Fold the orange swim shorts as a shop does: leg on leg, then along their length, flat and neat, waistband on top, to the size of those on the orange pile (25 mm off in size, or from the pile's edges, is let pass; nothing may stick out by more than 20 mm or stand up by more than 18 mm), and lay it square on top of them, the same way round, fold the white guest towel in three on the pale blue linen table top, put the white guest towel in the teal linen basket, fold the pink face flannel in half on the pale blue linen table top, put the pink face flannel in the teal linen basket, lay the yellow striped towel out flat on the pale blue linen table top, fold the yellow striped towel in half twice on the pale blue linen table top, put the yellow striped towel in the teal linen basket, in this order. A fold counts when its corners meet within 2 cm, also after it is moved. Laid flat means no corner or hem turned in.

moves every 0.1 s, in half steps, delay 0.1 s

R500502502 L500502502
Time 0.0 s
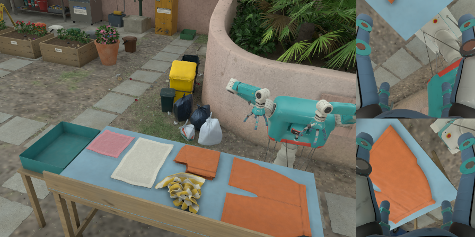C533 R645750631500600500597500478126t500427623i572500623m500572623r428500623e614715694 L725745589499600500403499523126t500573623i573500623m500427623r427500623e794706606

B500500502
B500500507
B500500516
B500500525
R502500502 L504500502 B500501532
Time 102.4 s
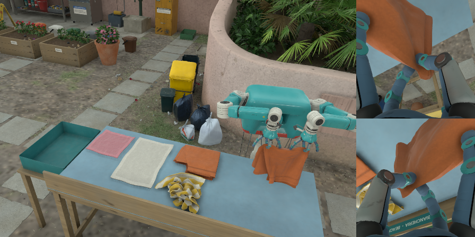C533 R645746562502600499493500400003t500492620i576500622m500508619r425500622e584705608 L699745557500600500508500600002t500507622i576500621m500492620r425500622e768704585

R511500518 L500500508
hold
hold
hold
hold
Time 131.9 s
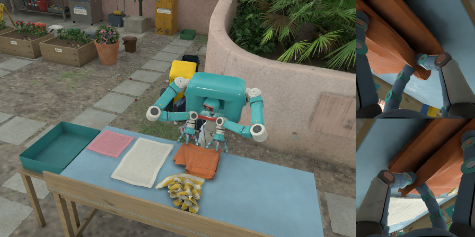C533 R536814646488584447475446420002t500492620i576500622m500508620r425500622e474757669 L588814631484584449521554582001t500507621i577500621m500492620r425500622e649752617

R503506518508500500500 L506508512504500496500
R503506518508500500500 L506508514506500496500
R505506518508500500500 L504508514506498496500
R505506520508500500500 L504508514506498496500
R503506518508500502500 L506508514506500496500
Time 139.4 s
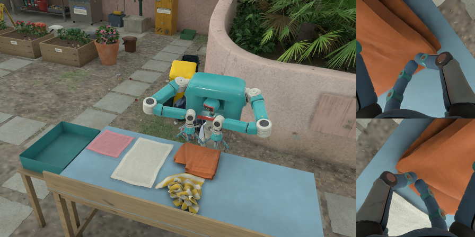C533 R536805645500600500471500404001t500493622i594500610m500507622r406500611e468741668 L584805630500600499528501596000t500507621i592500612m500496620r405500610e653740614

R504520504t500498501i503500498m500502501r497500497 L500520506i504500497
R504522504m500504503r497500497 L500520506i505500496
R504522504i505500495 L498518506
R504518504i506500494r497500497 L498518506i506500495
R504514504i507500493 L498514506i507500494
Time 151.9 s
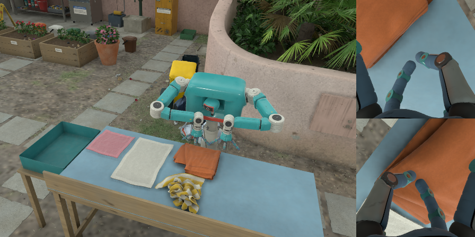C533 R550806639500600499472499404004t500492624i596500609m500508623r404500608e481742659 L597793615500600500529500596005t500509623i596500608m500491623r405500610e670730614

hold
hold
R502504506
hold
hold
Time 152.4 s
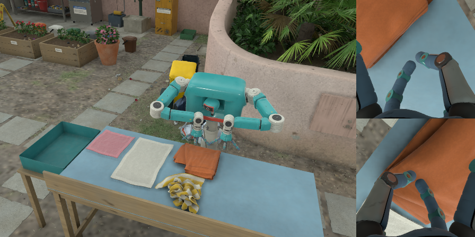C533 R550806639500600499472499404003t500492624i596500609m500508623r404500608e481742659 L597793615500600500529500596005t500509623i596500608m500491623r405500610e670730614

hold
R496500504500496500500t500494500m500506500 L496500506500496500500t500507500m500493500
R488496504498492498500t500493500m500507500 L492500508502492502500t500511500m500489500
R482492505498488498500 L486500510502488502500t500509500
R476490503498486498500 L484502512502486502500
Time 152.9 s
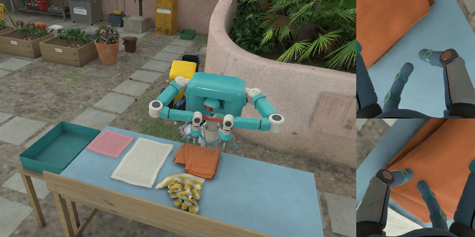C533 R547805639501600498476499403013t500486624i596500609m500513623r404500608e479742660 L596793616499600501525500597019t500517623i596500608m500485623r405500610e670730614

R472488503496482496500e469484519 L482502513502484504500
R468488503496480494500 L480502513502480504500
R464488501494476494500 L476502515502478504500
R460488499494474494500 L475504517504476506500
R458488499494474494500 L474504515504476506500
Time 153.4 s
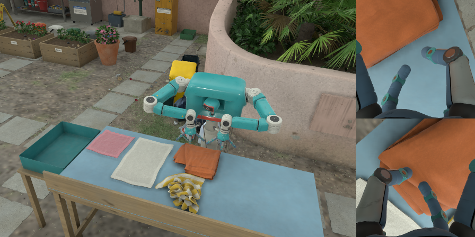C533 R538801638507600495494495400017t500485624i596500609m500515623r404500608e469737667 L591793618495600503507498600026t500520623i596500608m500480623r405500610e667732614

R460488497496474494500 L472504515504474504500
R462490497496474494500 L471504517504474504500
R464492495494474492500 L471504517502474506500
R468494495494472492500 L471504517502474506500
R468496495494472494500 L471502517504476504500
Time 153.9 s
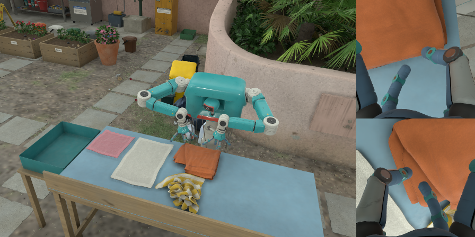C533 R527798636516598492518489402017t500485624i596500609m500515623r404500608e458733678 L583794621489599505483493598026t500520623i596500608m500480623r405500610e662735613

R470498493494474494500 L469504517504476504500
R474498493494474494500 L469504517504474506500
R478500491492474492500 L467504517506474506500
R480500489492474492500 L467506517506476506500
R480502489490476492500 L467506517508478506500
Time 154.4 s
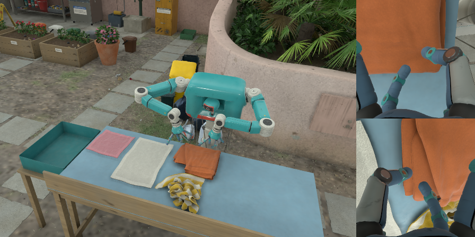C533 R519797633524597491541481411017t500485624i596500609m500515623r404500608e451731687 L574794624482598507461487591026t500520623i596500608m500480623r405500610e657738613

R482504491486478490500 L467506517510478506500
R482506491484480491500 L467506517510476506500
R480508489484480491500 L465506517510476506500
R482510487484480491500 L465506517510476506500
R482512487484480491500 L463508517510478506500
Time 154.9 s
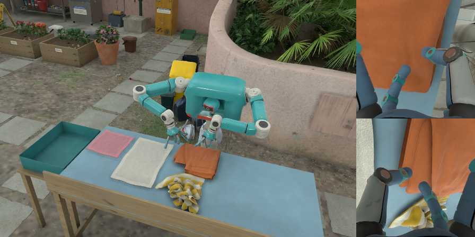C533 R514798629535592485556466424017t500485624i596500609m500515623r404500608e448732695 L565796627475596512443475578026t500520623i596500608m500480623r405500610e651743614

R484514487482480491500 L463510517510478506500
R484514487482480491500 L463510517510476506500
R484516485484480491500e515538474 L463508517508476506500
R484518485484478491500e517540469 L461508519508476506500
R486520484484478491500e519546467 L461510519510478506500
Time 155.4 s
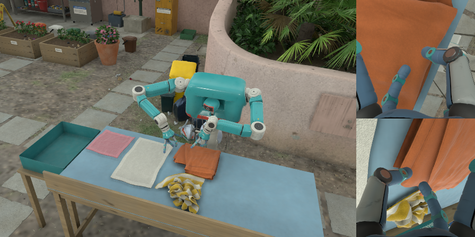C533 R509802624547586479565450442017t500485624i596500609m500515623r404500608e446736700 L554797630466593514429465561026t500520623i596500608m500480623r405500610e645747616

R488520484484480491500 L461510517510478506500
R489522484484480491500 L459510517510478504500
R491524484482478489500 L459510519510476504500
R494522486484480491500 L463510517508478506500
R498520488486482492500 L469510517506482506500
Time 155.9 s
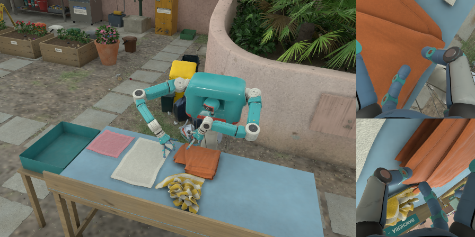C533 R506807619560577478568436464017t500485624i596500609m500515623r404500608e447743701 L542800634458589516420455540026t500520623i596500608m500480623r405500610e638753619

R502516490488484492500 L472508515506484504500
R504514494488486494500 L474508515506486502500
R504510498490488494500 L478506513504490502500
R508506500494488496500 L484506511502492502500
R510502504496492498500
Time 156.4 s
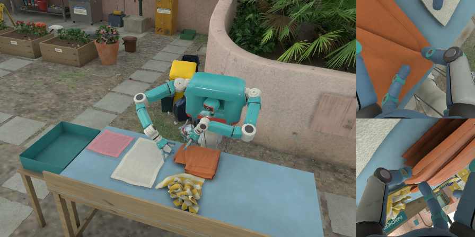C533 R504811615567571479568430479017t500485624i596500609m500515623r404500608e449751700 L535801636453587515418450527026t500520623i596500608m500480623r405500610e633756621

L500502506
hold
hold
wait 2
R512496508
R512496506 L502502504
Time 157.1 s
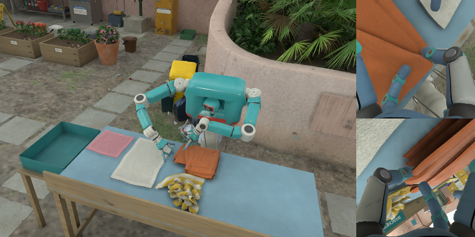C533 R504812614568571479568429480017t500485624i596500609m500515623r404500608e450753700 L534802636452587515417450526026t500520623i596500608m500480623r405500610e632756622

hold
hold
hold
R516496509
R518498509
R520502507
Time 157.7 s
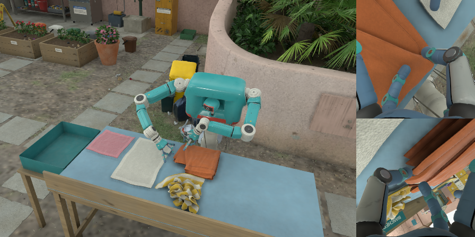C533 R505812614568571479568429480017t500485624i596500609m500515623r404500608e450753699 L534802636452587515417450526026t500520623i596500608m500480623r405500610e632756622

R520504507
R522504507
R522504509
R520504507
R518504507
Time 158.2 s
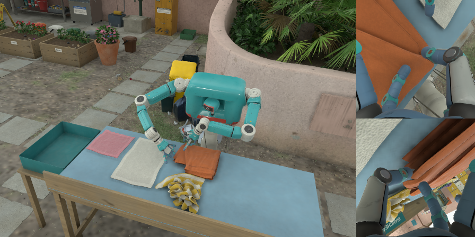C533 R507814613568571479568429480017t500485624i596500609m500515623r404500608e451754698 L534802636452587515417450526026t500520623i596500608m500480623r405500610e632756622

R518504507
R520506509
R520506507
R518504507
R516502507
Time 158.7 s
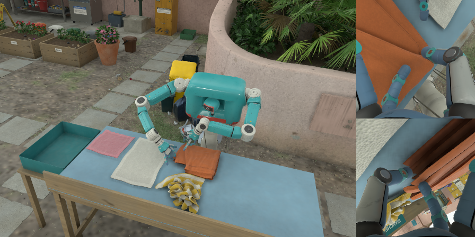C533 R508817613568571479568429480017t500485624i596500609m500515623r404500608e452756697 L534802636452587515417450526026t500520623i596500608m500480623r405500610e632756622

R514502510
hold
hold
hold
R516494509 L502506506
L502510506
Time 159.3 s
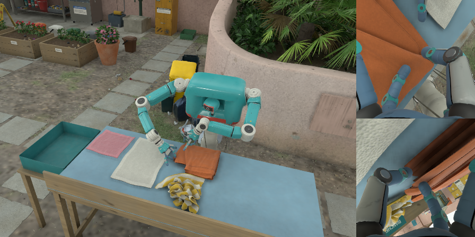C533 R508818613568571479568429480017t500485624i596500609m500515623r404500608e452757697 L534802636452587515417450526026t500520623i596500608m500480623r405500610e632756622

R516496509 L502514506
L502516506
R516496507 L502518506
R516496507 L502516506
R516496509 L502516504
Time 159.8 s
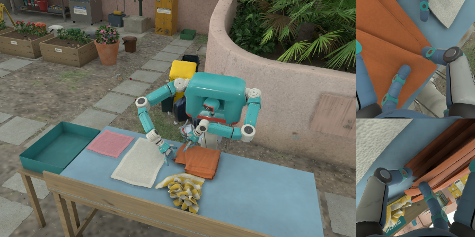C533 R509819613568571479568429480017t500485624i596500609m500515623r404500608e453757697 L534805636452587515417450526026t500520623i596500608m500480623r405500610e632758622

R516498509 L502516504
L502516506
R516496509 L502512506
L502508506
Rm500501500
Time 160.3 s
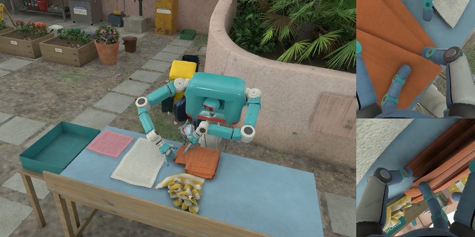C533 R509819613568571479568429480017t500485624i596500609m500515623r404500608e453757696 L534809636452587515417450526026t500520623i596500608m500480623r405500610e633760623

hold
hold
R516492509t500506500m500495500
L502502506
R516492507t500506500m500495500 L502504506
R518492507t500506500m500494500 L502506506
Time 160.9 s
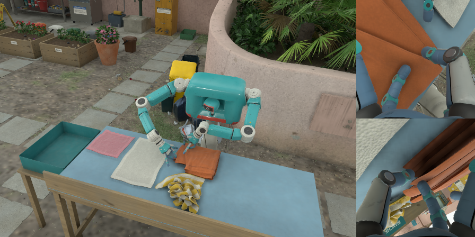C533 R510819613568571479568429480009t500490624i596500609m500512624r404500608e453757696 L534809636452587515417450526026t500520623i596500608m500480623r405500610e633760623

R518490509t500506499m500494499e529512453
Rt500506499m500494499 L502504506500500498500
R514492508t500507499m500493499 L502504506
Rm500492500 L502506506
Rm500490500 L502506506
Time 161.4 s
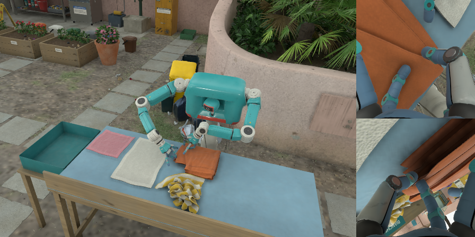C533 R511818612568571479568429480001t500495625i596500609m500510626r404500608e453756696 L534810636452587515417450526026t500520623i596500608m500480623r405500610e633761623

Rt500513493i499500500m500480489r502500502
R514496512t500523485i497500503m500469476r504500504 L502504506
Rt500529478i495500504m500462465r505500504
Ri495500504r505500504 L502504506
Rt500526480i495500504m500460466r505500504
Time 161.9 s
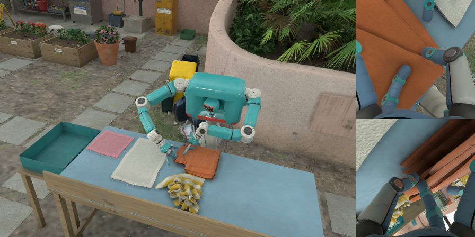C533 R511818612568571479568429480000t500498624i592500612m500509627r408500612e453756696 L534811636452587515417450526026t500520623i596500608m500480623r405500610e633761624

Ri495500504r505500504
Ri494500504r506500504
Ri494500504r505500504
Rr504500503
Ri496500503r504500502
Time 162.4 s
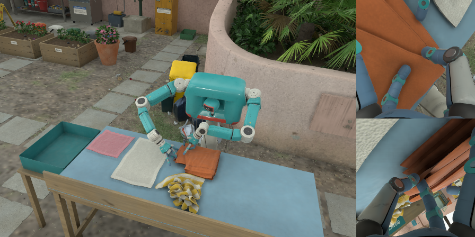C533 R511818612568571479568429480000t500498624i584500618m500510627r415500617e453756696 L534811636452587515417450526026t500520623i596500608m500480623r405500610e633761624

Rr501500501
Ri498500501
Ri502500499r501500501
Rr500500499 L502504504
Rr499500499 L502506504
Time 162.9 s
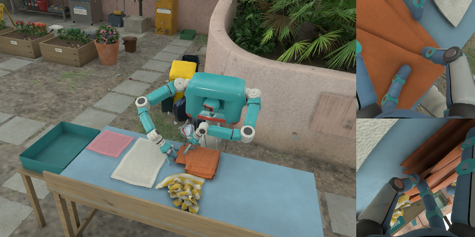C533 R511818612568571479568429480000t500498624i582500620m500510627r417500619e453756696 L534811636452587515417450526026t500520623i596500608m500480623r405500610e633761624

L502508506
L502510506
L502510506
L502508506
L502508506
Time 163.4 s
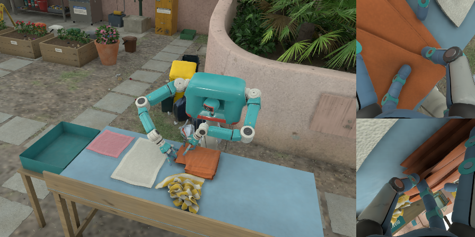C533 R511818612568571479568429480000t500498624i584500618m500510627r420500620e453756696 L535812636453587515417450526025t500520623i596500608m500481623r405500610e633762624

Lm500498501
hold
Lm500497501
hold
Lm500496501
hold
R514494508
R514494506 L502504508
R514494506 L502504510m500497502
R516494505 L502502510
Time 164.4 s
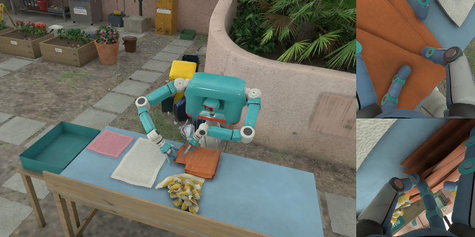C533 R511818612568571479568429480000t500498624i584500618m500510627r420500620e453756695 L535813636453587515417450526026t500520623i596500608m500481623r405500610e633762624

R516494503 L502502510
L504502510m500497501
R516494505
R516492505 L502504508
R516492505 L502504510
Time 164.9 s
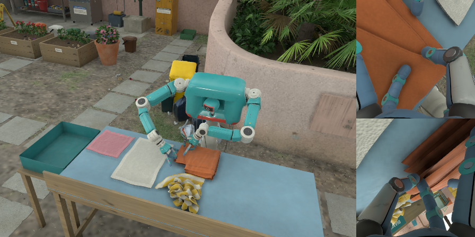C533 R511818611567571479568429480000t500498624i584500618m500510627r420500620e453756694 L535813637452587515417450526026t500520623i596500608m500480623r405500610e633762624

R516492505498494498500
hold
R518494509 L504502508
R518494509
hold
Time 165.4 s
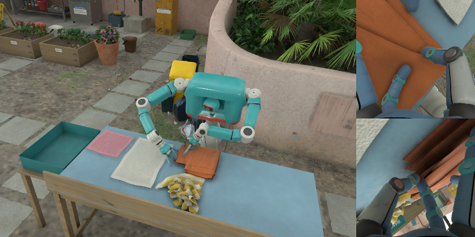C533 R511818610568571480568429480000t500498624i584500618m500510627r420500620e454757693 L535813637452587515417450526026t500520623i596500608m500480623r405500610e633763624

hold
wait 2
R518492509
R518492507 L502504508
R520492507 Lm500496501
R520492507 L502504510
